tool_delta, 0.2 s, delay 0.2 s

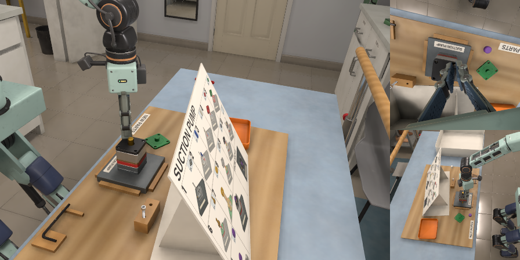R -143 441 669, 0 100 1, -19 -1 98, 8. Base. Camera 569, 3 54 84, 100 -6 0

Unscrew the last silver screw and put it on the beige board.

R500500500500500388492
